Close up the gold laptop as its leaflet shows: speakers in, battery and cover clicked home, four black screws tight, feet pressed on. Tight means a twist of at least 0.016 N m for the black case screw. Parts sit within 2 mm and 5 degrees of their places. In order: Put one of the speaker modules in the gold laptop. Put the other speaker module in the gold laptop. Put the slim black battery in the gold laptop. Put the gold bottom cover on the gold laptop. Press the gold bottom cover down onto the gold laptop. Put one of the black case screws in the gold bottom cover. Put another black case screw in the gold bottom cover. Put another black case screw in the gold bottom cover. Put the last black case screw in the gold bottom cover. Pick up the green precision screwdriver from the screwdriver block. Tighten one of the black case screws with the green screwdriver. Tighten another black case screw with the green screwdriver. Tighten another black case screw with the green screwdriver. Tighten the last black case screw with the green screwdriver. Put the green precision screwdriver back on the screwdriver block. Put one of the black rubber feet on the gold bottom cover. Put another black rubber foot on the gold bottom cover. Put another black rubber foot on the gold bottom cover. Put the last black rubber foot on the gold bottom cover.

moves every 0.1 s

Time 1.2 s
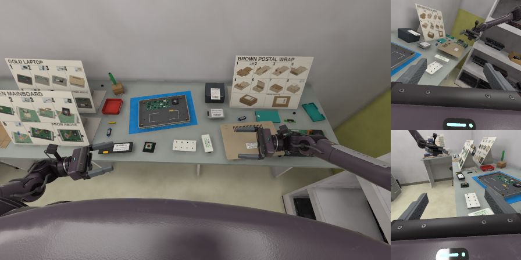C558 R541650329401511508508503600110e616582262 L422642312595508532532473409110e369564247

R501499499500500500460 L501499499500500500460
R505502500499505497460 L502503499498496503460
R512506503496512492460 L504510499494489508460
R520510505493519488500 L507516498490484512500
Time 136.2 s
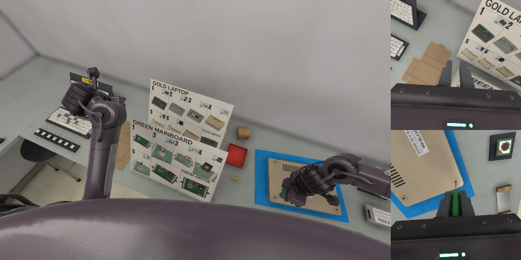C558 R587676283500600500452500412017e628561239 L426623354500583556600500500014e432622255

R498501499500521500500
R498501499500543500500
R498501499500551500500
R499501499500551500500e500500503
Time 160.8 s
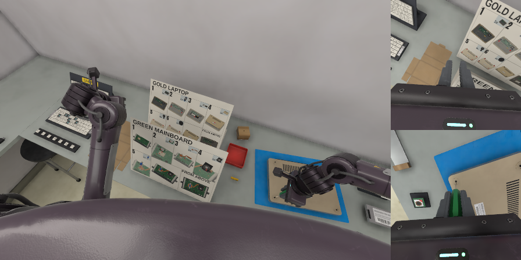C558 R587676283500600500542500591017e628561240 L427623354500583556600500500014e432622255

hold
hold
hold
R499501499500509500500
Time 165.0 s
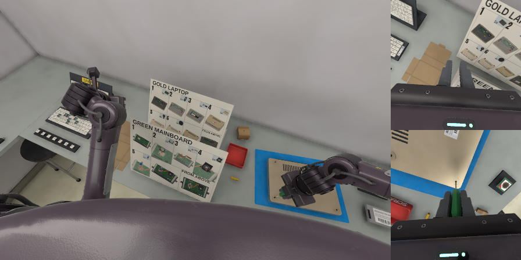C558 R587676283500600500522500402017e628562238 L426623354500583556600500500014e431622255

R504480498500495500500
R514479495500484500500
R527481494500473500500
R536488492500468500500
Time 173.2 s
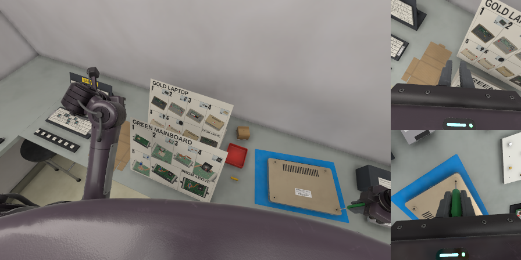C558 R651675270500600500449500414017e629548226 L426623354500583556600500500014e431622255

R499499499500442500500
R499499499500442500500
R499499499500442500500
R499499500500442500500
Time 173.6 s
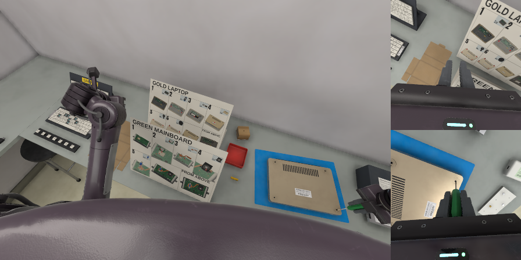C558 R651675270500600500536500407017e629548227 L426623354500583556600500500014e431622255

R498499500501442500500
R498499499500442500500
R499499499500442500500
R499499500500442500500
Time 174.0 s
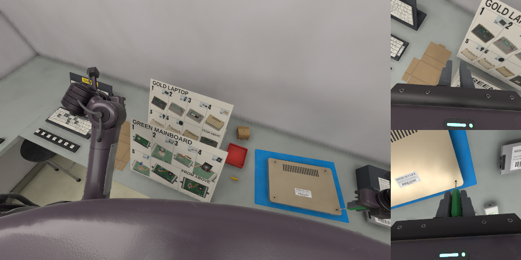C558 R651675271500600500595500469017e629547227 L426623354500583556600500500014e431622255

R498499499500443500500
R498500499500450500500
R499501499500460500500
R499501499500477500500
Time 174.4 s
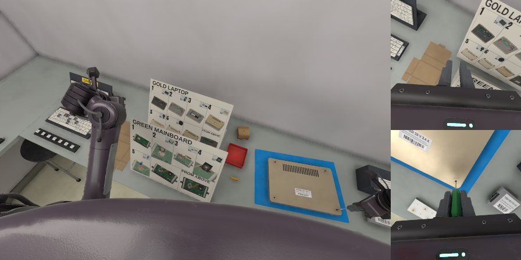C558 R650675271500600500590500543017e629548227 L426623354500583556600500500014e431622255

R499501499
R499501499500499500500
hold
hold
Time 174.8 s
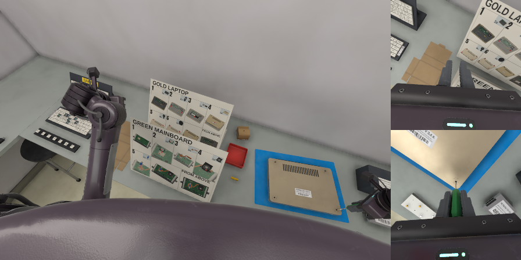C558 R651676271500600500587500550017e629548227 L426623354500583556600500500014e431622255

R499500499500517500500
R499501499500535500500
R499501499500547500500
R499501499500555500500
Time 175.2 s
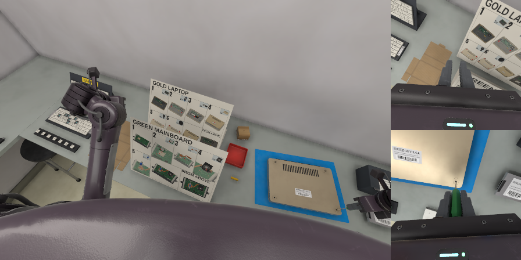C558 R651676271500600500600500495017e629548227 L426623354500583556600500500014e431622255

R499501499500558500500
R499501499500558500500
R499501499500559500500
R499501499500559500500
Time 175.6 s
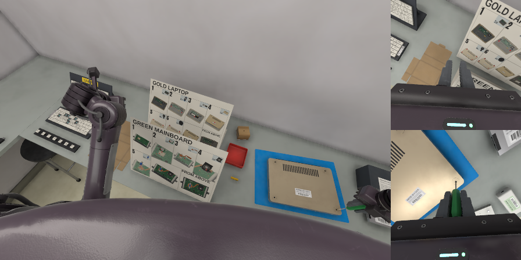C558 R651676271500600500559500419017e629548227 L426623354500583556600500500014e431622255

R499501499500558500500
R498501499500559499500
R498501499499559499500
R499501498500558500500
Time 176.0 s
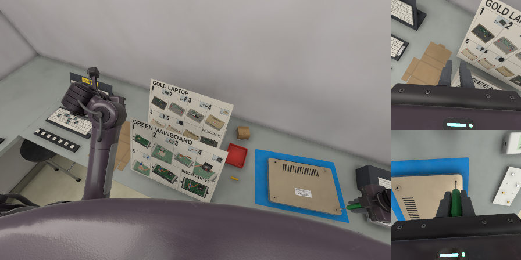C558 R651676271500600500474500403017e629548227 L426623354500583556600500500014e431622256

R499501498500558500500
R498501498500559500500
R498501499500559500500
R498501499500559500500
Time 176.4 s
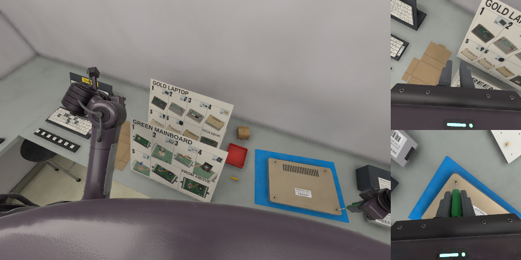C558 R651676270500600500408500460017e629548227 L426623354500583556600500500014e431622256

R498501499500559500500
R498501499500559500500
R498501499500559500500
R498501499500558500500
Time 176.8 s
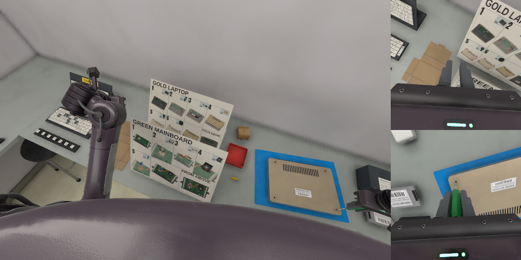C558 R651676270500600500412500547017e629548227 L426623354500583556600500500014e431622255

R498501499500558500500
R498500499500555500500
R498498499500535500500
R499496499500508500500
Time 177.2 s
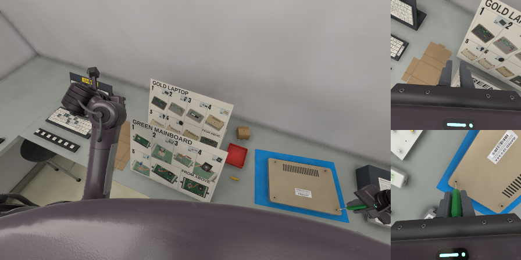C558 R650676270500600500456500590017e629548227 L426623354500583556600500500014e431622255

R499495499500477500500
R499497499500453500500
R499498499500444500500
R499499498500442500500
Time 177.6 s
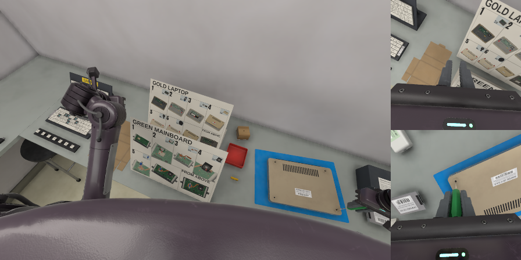C558 R650675270500600500408500540017e629547227 L426623354500583556600500500014e431622255

R500499499500442500500
R500499500500442500500
R499499499500442500500
R499499499500442500500
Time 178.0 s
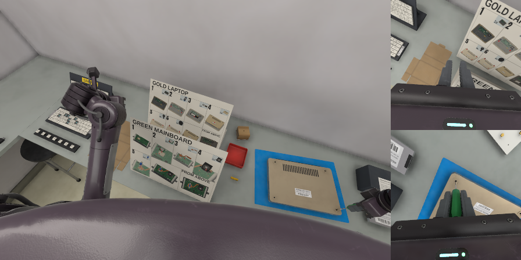C558 R650675270500600500411500454017e629547227 L426623354500583556600500500014e431622255

R499499499500442500500
R499499499501442500500
R499499500501442500500
R499499499500442500500
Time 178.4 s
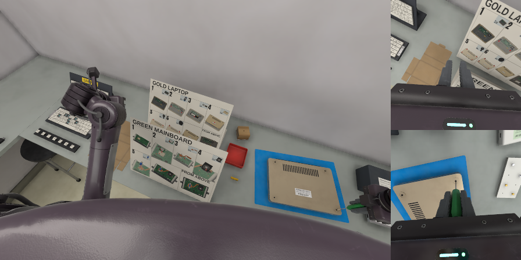C558 R650675270500600500481500402017e629547227 L426623354500583556600500500014e431622255

R499499500500442500500
R499499500501442500500
R499499499501442500500
R499498500500442500500
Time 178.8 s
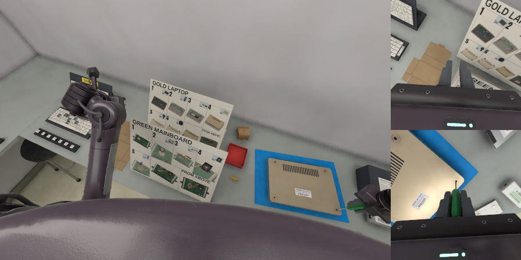C558 R651675271500600500565500424017e629547228 L426623354500583556600500500014e431622255

R499498499500442499500
R499499499500442500500e500504498 Le501500501
R498499499500442500500
R498499501501443500500
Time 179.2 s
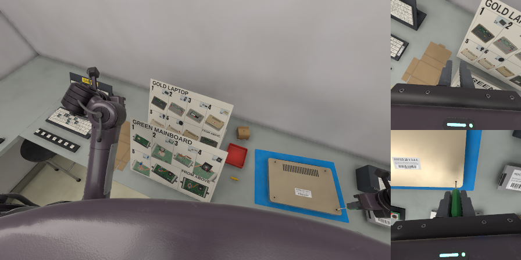C558 R650675271500600500600500503017e629547227 L426623354500583556600500500014e431622255

R499500497500450500500
R499501499500460500500
R498502499500477500500
R498502499
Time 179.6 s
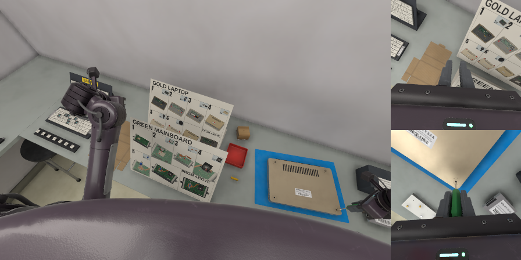C558 R650676271500600500587500549017e629548227 L426623354500583556600500500014e431622255

hold
hold
R499500499500503500500
R499500499500517500500
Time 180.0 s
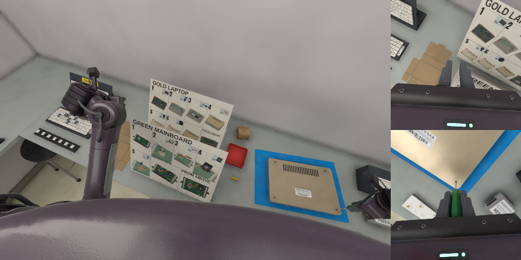C558 R650676271500600500589500545017e629548228 L426623354500583556600500500014e431622255

R499500499500533500500
R499501499500546500500
R499501499500555500500
R499501499500558500500
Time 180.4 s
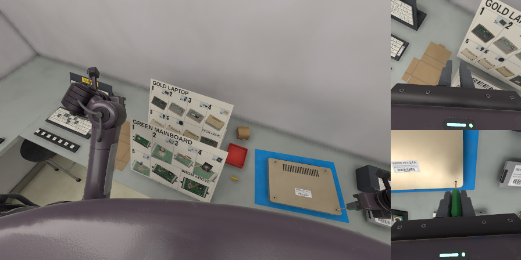C558 R651676271500600500597500474017e629548228 L426623354500583556600500500014e431622255

R499501499500559500500
R499501499500559500500
R499501499500559500500
R499501498500559500500
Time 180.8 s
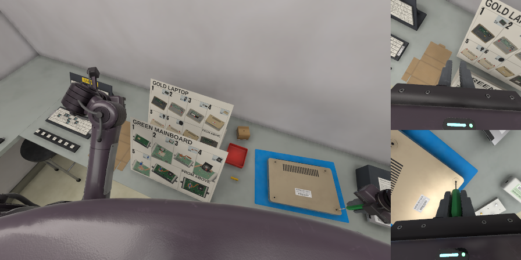C558 R651676271500600500540500408017e629548228 L426623354500583556600500500014e431622255

R499501498500559500500
R498501498500559500500
R498501499499559500500
R498501499499559500500
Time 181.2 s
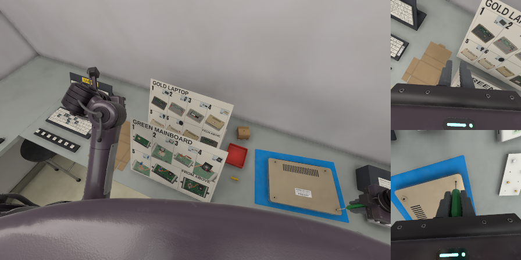C558 R651676270500600500453500412017e629548228 L426623354500583556600500500014e431622255

R498501499500559500500
R498501499500558500500
R498501499500559500500
R498501499500559500500
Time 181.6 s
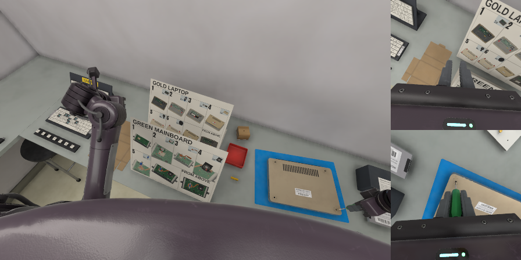C558 R651676270500600500402500481017e629548227 L426623354500583556600500500014e431622255

R498501499500559500500
R498501499500559500500
R498501499500559500500
R498501499500559500500
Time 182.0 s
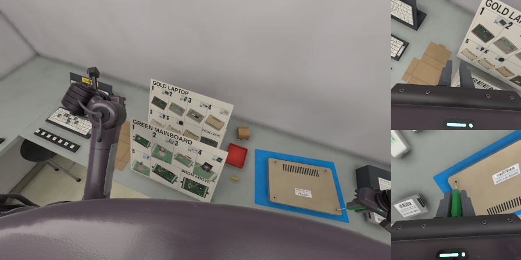C558 R651676270500600500424500565017e629548227 L426623354500583556600500500014e431622255

R498500499500554500500
R499498499500534500500
R499496499500508500500
R499495499500477500500
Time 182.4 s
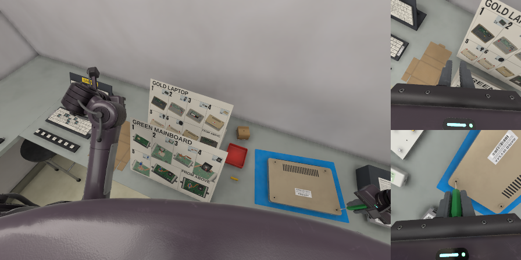C558 R650675270500600500449500586017e629547227 L426623354500583556600500500014e431622255

R499497499500453500500
R499498498500444500500
R499499499500443500500
R500499500500442500500
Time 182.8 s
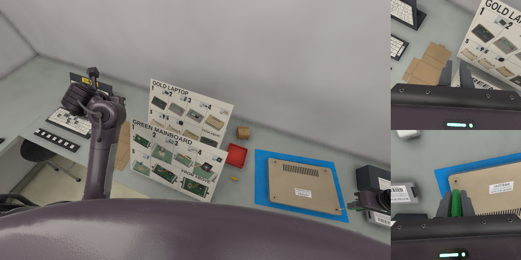C558 R650675270500600500402500519017e629547227 L426623354500583556600500500014e431622255

R499499499500442500500
R499499499500442500500
R500499499501442500500
R499499499500442500500
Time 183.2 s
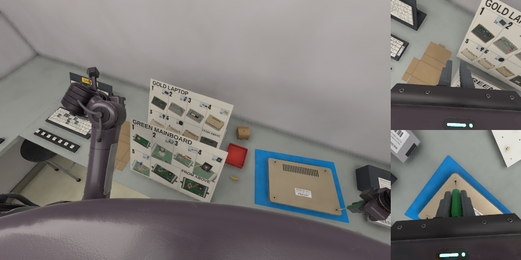C558 R651675270500600500424500435017e629547227 L426623354500583556600500500014e431622255

R500498500500443500500
R499499499500442500500
R499499499501442500500
R499499500501442500500
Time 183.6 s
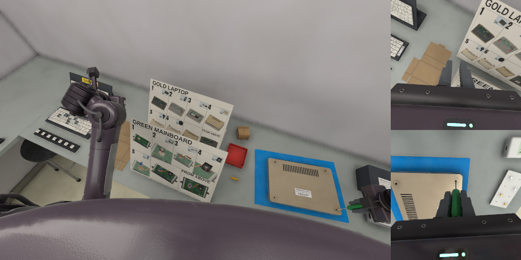C558 R651675270500600500503500400017e629547228 L426623354500583556600500500014e431622255

R499499500500442500500
R499499499500442500500
R499499499501442500500
R498499499501442500500e500503498 Le500500502
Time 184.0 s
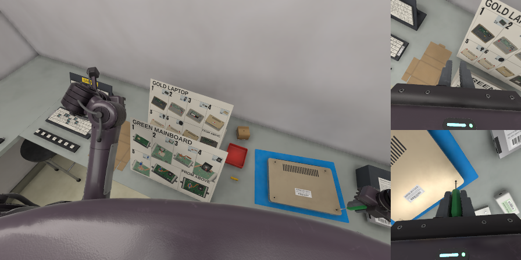C558 R651675270500600500580500440017e629547228 L426623354500583556600500500014e431622255

R498498500500441500500
R498498501500441500500
R498500497500443500500
R499500499501450500500
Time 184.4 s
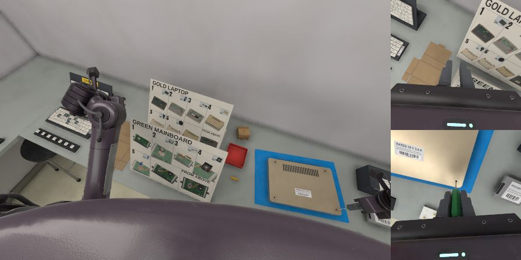C558 R650675271500600500597500523017e629547227 L426623354500583556600500500014e431622255

R499501499500460500500
R499502499500477500500
hold
R499502499
